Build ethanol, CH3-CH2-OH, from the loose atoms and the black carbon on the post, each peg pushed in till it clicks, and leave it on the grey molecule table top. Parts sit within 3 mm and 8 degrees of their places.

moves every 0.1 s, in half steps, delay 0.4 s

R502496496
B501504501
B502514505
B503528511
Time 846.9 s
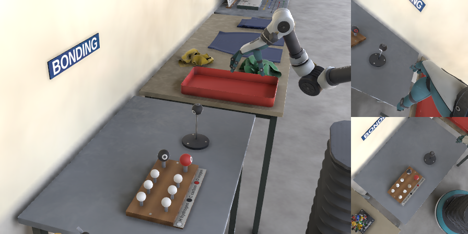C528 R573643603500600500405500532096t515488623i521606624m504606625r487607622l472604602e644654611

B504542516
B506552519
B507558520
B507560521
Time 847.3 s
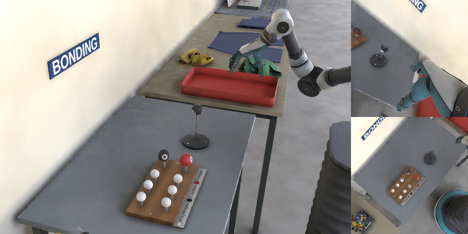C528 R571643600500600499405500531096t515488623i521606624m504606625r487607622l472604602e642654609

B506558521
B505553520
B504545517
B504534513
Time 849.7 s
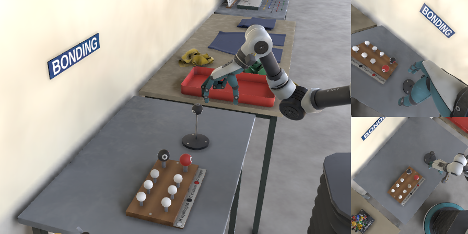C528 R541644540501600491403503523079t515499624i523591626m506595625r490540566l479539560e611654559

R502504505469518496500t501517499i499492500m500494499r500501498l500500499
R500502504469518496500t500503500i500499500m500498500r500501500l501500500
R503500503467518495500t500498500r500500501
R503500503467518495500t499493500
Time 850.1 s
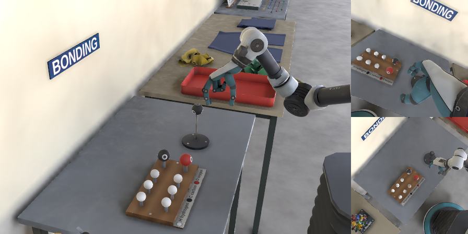C528 R541646542501594467407513534060t515509624i524584626m506584625r490540566l479539560e616653563

R501498503468518493500
R502496501468518493500
R501496503468518493500
R501496503468518493500i500499500
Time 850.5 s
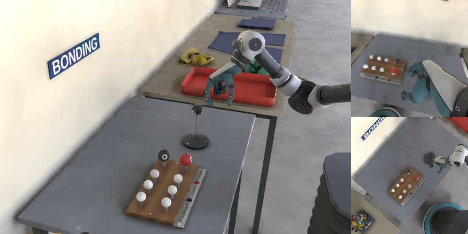C528 R541647543499582442414528542054t515513624i524583626m506582625r490540566l479539560e623652567

R502496501468516493500
R502494501468516493500
R500492500468516493500
R500494500467518491500
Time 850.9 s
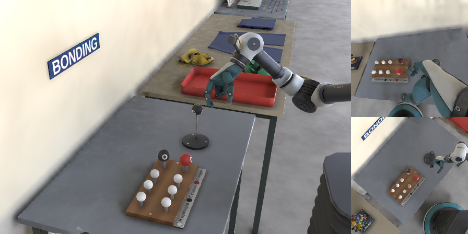C528 R540646543494568427421541544056t515511624i524583626m506582625r490540566l479539560e625651568

R500494500467516491500
R500494500469516491500
R500492500469516491500
R501492498467514491500
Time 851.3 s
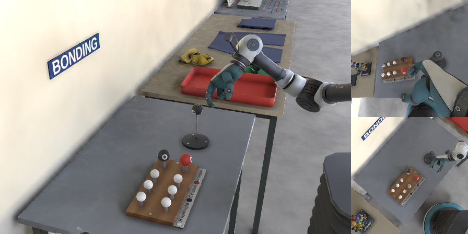C528 R540645543488549414429556542056t515511624i524582626m506582625r490540566l479539560e629651569

R500494500467514491500
R500494500468514489500
R500494500468514489500
R500492500465514490500
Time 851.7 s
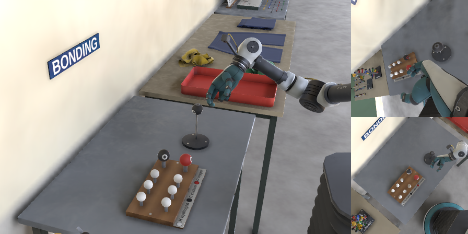C528 R539643543480528406438571534056t515511624i524582626m506582625r490540566l479539560e632652570

R500494500465512490500
R501494498468510489500
R501496498466512488500
R500496500466512488500
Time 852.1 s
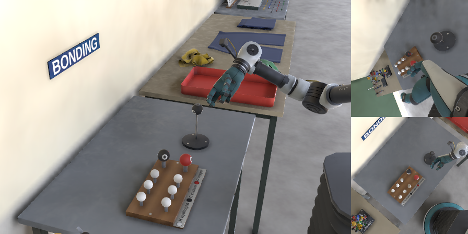C528 R539641544470503405449584519056t515511624i524582626m506582625r490540566l479539560e636654570

R500496500466510488500
R500496500468508489500
R501498498468508489500
R499498497466508488500
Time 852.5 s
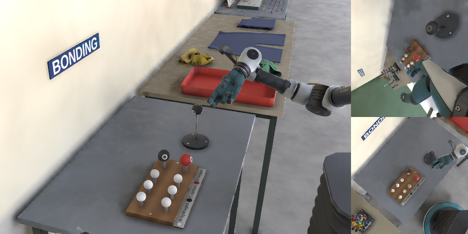C528 R538640544462485409457590503056t515511624i524582626m506582625r490540566l479539560e638656569

R502498496466508488500
R501498498465508490500
R501498498465508490500
R502500496464506487500
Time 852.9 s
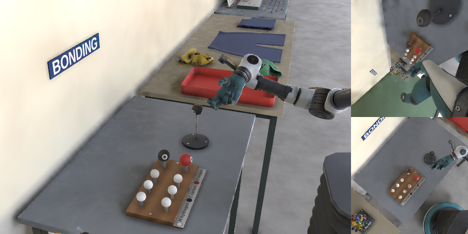C528 R537639545453465419466592480056t515511624i524582626m506582625r490540566l479539560e641659567

R502500496464506487500
R502500496465506490500
R503500497465504490500
R503500497465504490500
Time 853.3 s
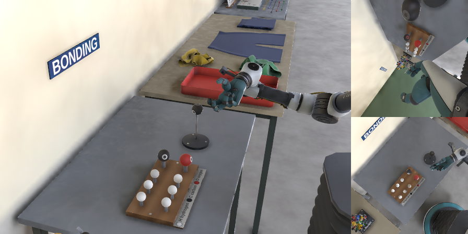C528 R537639546445450434473586458056t515511624i524582626m506582625r490540566l479539560e644663565

R502502496465506490500
R502500496467504491500
R503500497469504491500
R503500497478502495500
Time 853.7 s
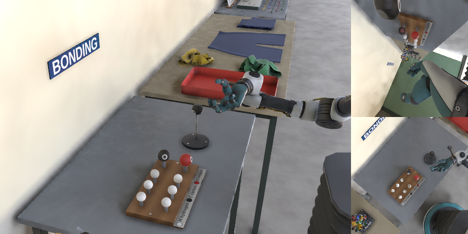C528 R537640547438441448477576440056t515511624i524582626m506582625r490540566l479539560e646666563

hold
R501496498
hold
hold
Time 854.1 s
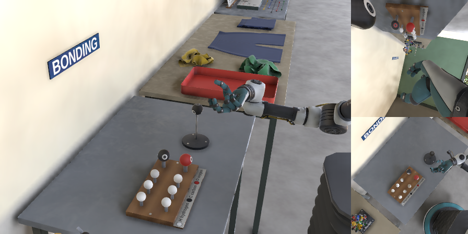C528 R537640547432434466480560423056t515511624i524582626m506582625r490540566l479539560e649670559

hold
R502496496
R502492494
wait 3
R500496496
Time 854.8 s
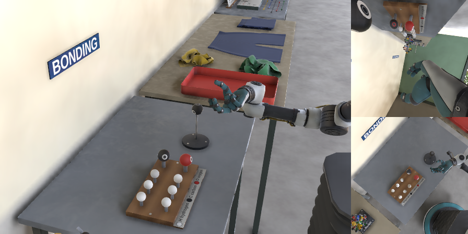C528 R537640547433434467480560423056t515511624i524582626m506582625r490540566l479539560e649671558

R499492497497502501500
R496484500491506501500
R494476504484508502500
R491468507477510503500
R489462511471514503500
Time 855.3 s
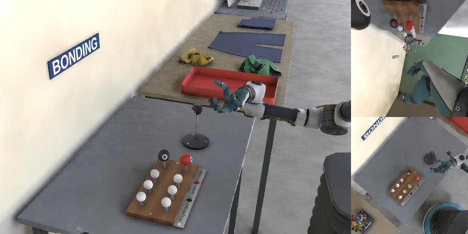C528 R537640547432434467480560423056t515511624i524582626m506582625r490540566l479539560e649670559

R487458516463516500500
R487460521457516499500
R487462525451516499500
R490470528446516495500
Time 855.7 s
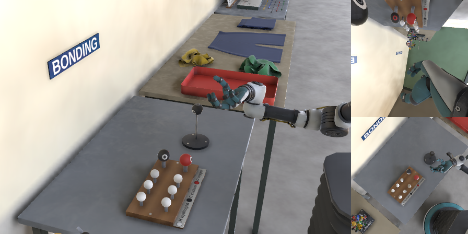C528 R535635549432430478475551418056t515511624i524582626m506582625r490540566l479539560e649672557

R490480530441514491500
R490492528438512487500
R490504524435508484500
R489516515436504482500
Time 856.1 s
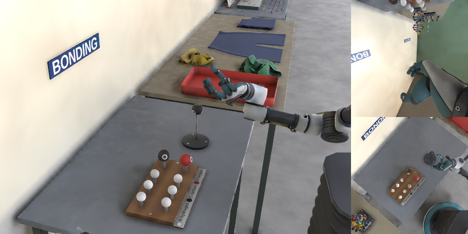C528 R532626556430430513464519409056t515511624i524582626m506582625r490540566l479539560e649676551

R490526504437502480500
R489534491440498477500
R490540478444492474500
R491540470448490474500
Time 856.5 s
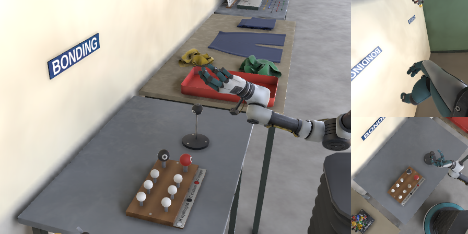C528 R530626563426449544457485411056t515511624i524582626m506582625r490540566l479539560e649680547

R494538463454490476500
R496536457459488479500
R499532456465486479500
R502524460473488482500
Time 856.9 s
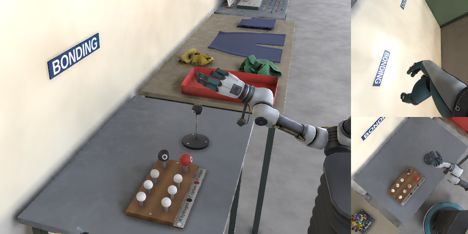C528 R527637562418491557453453425056t515511624i524582626m506582625r490540566l479539560e648685538

R504516465478490486500
R503512471485492489500
R503506482492494494500
hold
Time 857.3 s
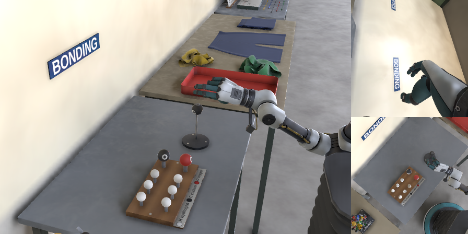C528 R526646553415520548451440437056t515511624i524582626m506582625r490540566l479539560e648687532

R502498496498498499500
hold
hold
R491504496495498496500
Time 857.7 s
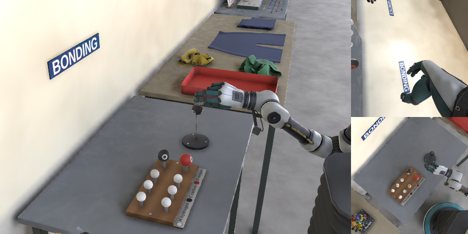C528 R527649548414530542450437440056t515511624i524582626m506582625r490540566l479539560e648688531

R479514493487496490500
R472524490479492487500
R468532484476490484500
R465536479476488484500
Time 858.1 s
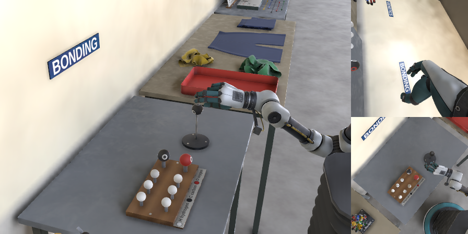C528 R527650548414530540450437441056t515511624i524582626m506582625r490540566l479539560e648688531

R465542475475488481500
R466548473475488481500
R467552471475486481500
R465556470476486479500
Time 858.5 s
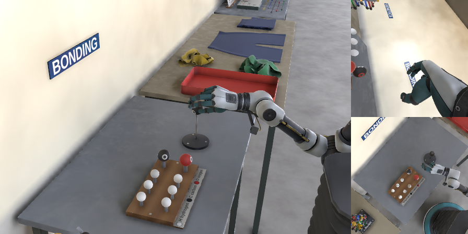C528 R521656546415543531447434446056t515511624i524582626m506582625r490540566l479539560e642688530

R462556471475486481500
R459556468476488484500
R459554468478488484500
R465544475483490489500
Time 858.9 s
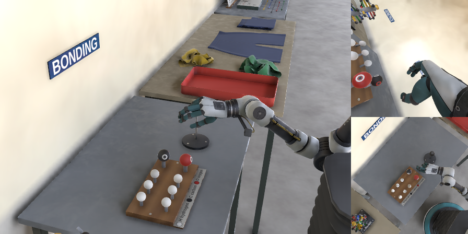C528 R513667539420559514442433454056t515511624i524582626m506582625r490540566l479539560e635687527

R472534480488494493500
R483516489
hold
R502494496500500500500
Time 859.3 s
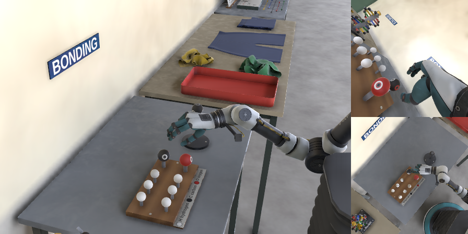C528 R504682532430571493437433460056t515511624i524582626m506582625r490540566l479539560e624685524

R503496497
R501498498
R494506500500498500500
R486514496
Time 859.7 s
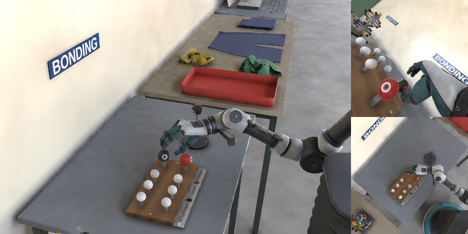C528 R500686530431572489436433461056t515511624i524582626m506582625r490540566l479539560e622685522

R484516496
R484514496t500505500i500495500m500495500
R486510496
R491508496t500505500i500495500m500495500
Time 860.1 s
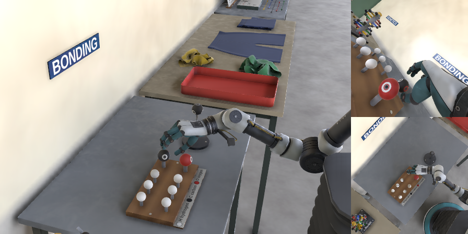C528 R500687530432572488436433461056t515511624i524582626m506582625r490540566l479539560e621684522

R497504497t500504500i500494500m500495500
Rt500504500i500494500m500495500
R501496498t500504500i500494500m500495500
Rt500504500i500494500m500495500
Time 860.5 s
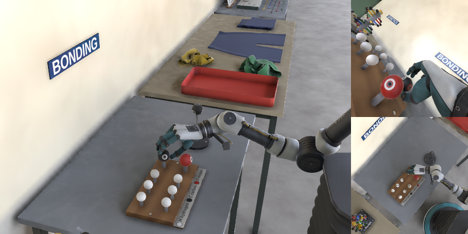C528 R496691529432572488436433461047t515515624i524578626m506578625r490540566l479539560e618683521

Rt500499500i500498500m500499500
Rt500505499i499497499m500498499r500500499l500500499
Rt501511498i499495498m500496498r500500497l500500497
Rt501515497i499493498m500494498
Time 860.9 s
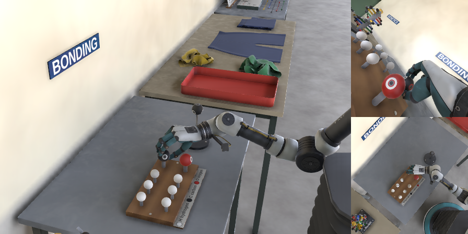C528 R496691529432572488437433461038t515519624i524571626m506572626r490540566l479539560e618683521

Rr500500497l501500497
Rt501514498i499492499m500493499r500500497
Rr500500497l501500498
R502490496i499492498m500493498r500500497l500500498
R502480496
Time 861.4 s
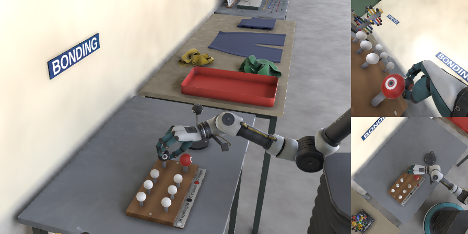C528 R496691529432572488436433461035t515520624i524570625m506571625r490540563l479539557e618683521

R501468498r500501497l500500498
R503460499
R511448509500496494500
R519434523503490488500t501515497m500494498r500501499l500501499
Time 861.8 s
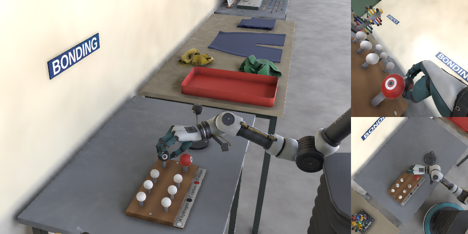C528 R496691529432572488436433461035t515520624i523569625m506570625r490540560l479539554e618683521

R528422542503484482500
R537420557503480477500
R540422566503476477500r499501499l500501499
R542428572500474478500
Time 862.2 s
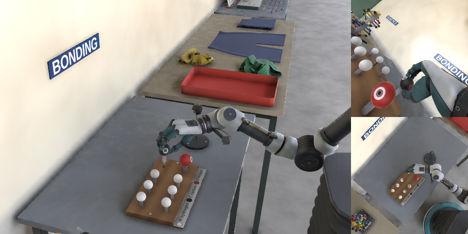C528 R496683530433573488436435460035t515520624i523569625m506570625r490540558l479539553e617682523

R544434577497472486500
R546440582496470494500r500502499
R550444584495472502500
R552446582494474510500
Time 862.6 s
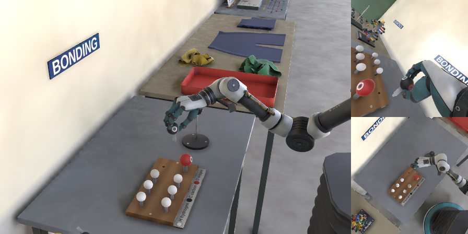C528 R504668541447583481433446449035t515520624i523569625m506570625r490541557l478541552e613672541

R554452579490478518500
R552460574490482524500
R543478559493486523500
R532494542494492519500
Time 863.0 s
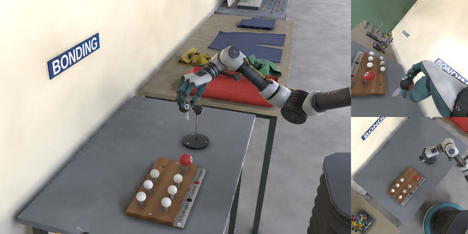C528 R514655559457585469442448437035t515520624i524569625m506570625r490543556l478541551e614655559

R518498518
R507498503
R502496496500500500500
hold
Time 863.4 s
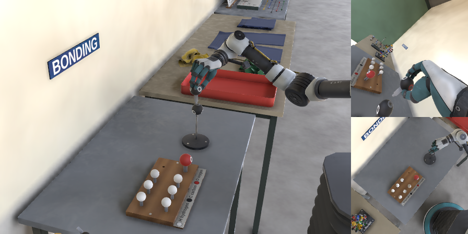C528 R525648576449574457462435434035t515520624i524569625m506570625r490543556l478541551e619643570

R502498496502500501500
R502504494504500502500
R502508494504500502500
R502510494504500500500
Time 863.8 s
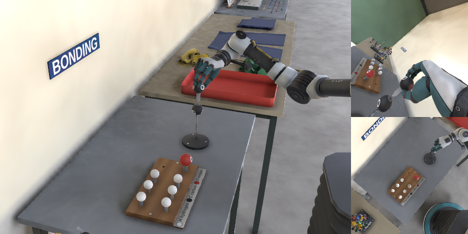C528 R526648578447572456464433435035t515520624i524569625m506570625r490543556l478541551e620643570

R502512494
R502512496
R502510496
hold
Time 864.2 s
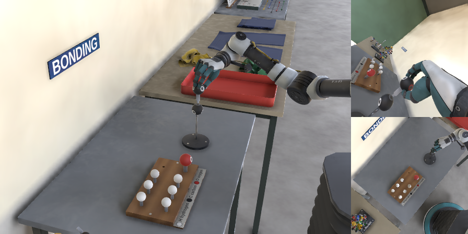C528 R526650578446573457465434433035t515520624i523569625m506570625r490543556l478541551e620644570

hold
hold
R503502499t501519496i499492498m500492497
R503508499t502529491i499486496m499487495r500499501
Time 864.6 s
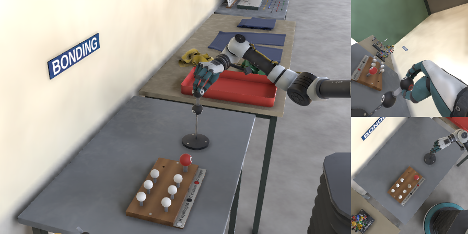C528 R526653577446573458464435433035t515520624i524569625m506570625r490543556l478541551e620645569

R503518499t503534488i498483495m499484494
R503526499500500500500i498482495
R504536502t504531489i498480494m500481493r500501499
R503542503t504528491i498478494m500478493l500501500
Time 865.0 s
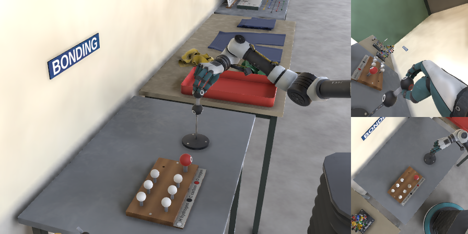C528 R526653578446573458465435433034t515521624i524570625m506571625r490543556l478541551e620645569

R501540503t504528490i497478494m500479493
hold
hold
hold
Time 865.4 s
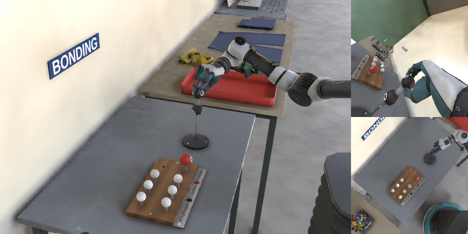C528 R526655578444571457467433433033t514527622i525575626m505576625r490543556l478541551e620645569

R497508497t505522493i498476495m501477494
R497484497t504518495i499478496m501479495
R498484495t504517495i499481496m501482495
R500490496t502518495i498486497m500487497
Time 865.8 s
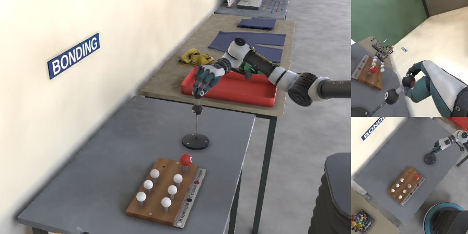C528 R526655578444571457467433434033t513529622i523577626m505579626r490543556l478542551e620645569

Rt501518495i498489498m500491498
Rt500518496i498490498
R502494496t500513497i499493498m500494498
R502496496t500505499i500498499m500498499
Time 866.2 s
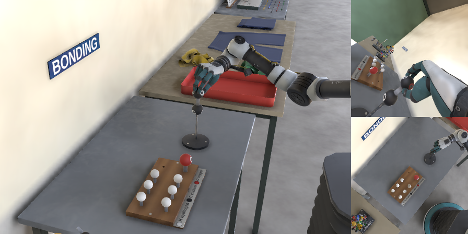C528 R526654578446573457465434433034t515523624i525571626m506573625r490543556l478542551e620645569

Rt500499500i500502500m500501500
Rt500498500i500504500m500503500
R502498496t500496500i500505500m500505500
Rt500490500i500510500m500511500r500498504l501498503
Rt500491500i499508500m500507500r500499503l500499503
Rt500495500r500498506l500499504
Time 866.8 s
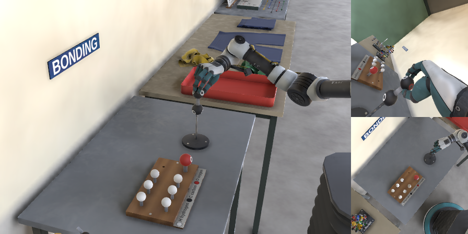C528 R526653578446573458465435433037t515521624i525572625m506573625r490543556l478542551e620645569

R503496497i499501500r500499504l500499502
Rr500500504l500500502
R505496498r500500502l501498503
Rr500500502l501499504
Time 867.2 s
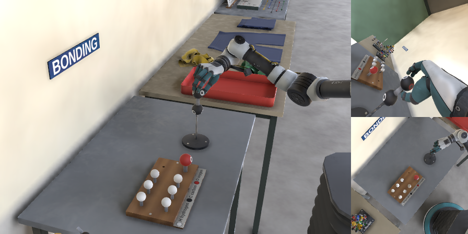C528 R526654578446573458465435433056t515511624i524582626m506583625r490542559l478541554e620645569

Rr500500502
Rr500500502
Rr500499501
R508486501r500499501
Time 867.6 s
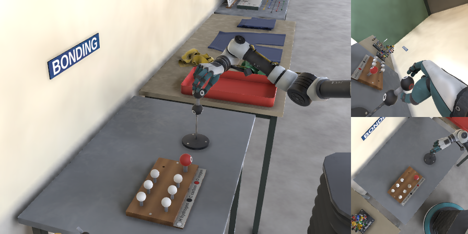C528 R526654578446573458465435433057t515511624i524583626m506583625r490541563l478540557e621645570

R522468509
R530458502503504493500
R527466477506506481500
R518486451508510475500
R507508436509516473500
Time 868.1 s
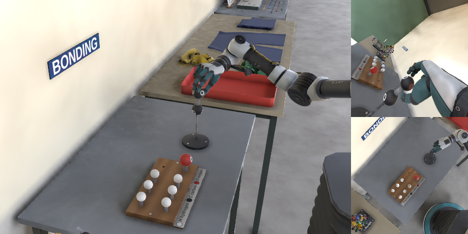C528 R527652579446573458465435433056t515511624i524583626m506583625r490540566l479539559e622644571

R497526425508520475500
R488540419508522480500
R483546417509524489500
R479548415505524498500
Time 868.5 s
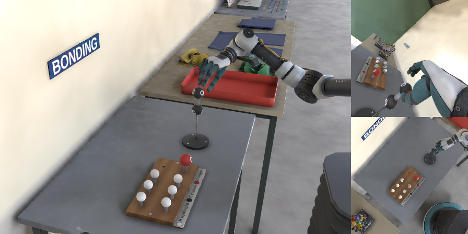C528 R532648573455582465452444432056t515511624i523583626m506583625r490540566l479539559e631646573

R479548415501524507500
R479548415498522516500
R481550416497520523500
R485556418496520526500
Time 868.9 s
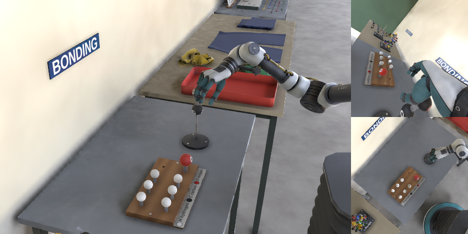C528 R529658557460589477435455439056t515511624i523583626m506583625r490540566l479539559e634658566

R488560424496520526500
R492566430497518523500
R492562442497512518500
R489552459500508511500
